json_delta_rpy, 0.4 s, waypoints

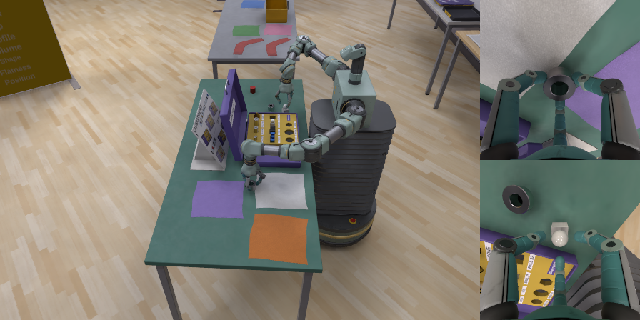R 371 -239 75, 0 0 -100, -98 18 0, 52, tips 0 -34 147, 29 17 147, -29 17 146. L 564 455 27, 0 0 -100, 26 96 0, 46, tips 0 30 146, 27 -16 146, -27 -16 146. Base. Camera 485 1786 1354, 7 -75 -66, -100 -7 -4

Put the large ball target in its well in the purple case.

{"right": {"position": {"x": -1.1, "y": -0.9, "z": -23.1}, "rotation": {"roll": 0.1, "pitch": -0.1, "yaw": -0.2}, "thumb": {"thumb_x": 0.0, "thumb_y": -0.1, "thumb_z": 0.0}, "index": {"index_x": 0.1, "index_y": 0.0, "index_z": -0.1}, "middle": {"middle_x": 0.2, "middle_y": 0.2, "middle_z": -0.1}}, "left": {"position": {"x": 0.4, "y": 0.2, "z": 0.1}, "rotation": {"roll": 0.5, "pitch": 0.0, "yaw": 0.0}, "grip": 0.22, "thumb": {"thumb_x": 0.0, "thumb_y": -17.5, "thumb_z": -6.3}, "index": {"index_x": -21.8, "index_y": 12.7, "index_z": -10.8}, "middle": {"middle_x": 21.9, "middle_y": 12.0, "middle_z": -10.0}}, "base": {"forward": 0.1, "left": -0.5, "turn_left": 0.0}}
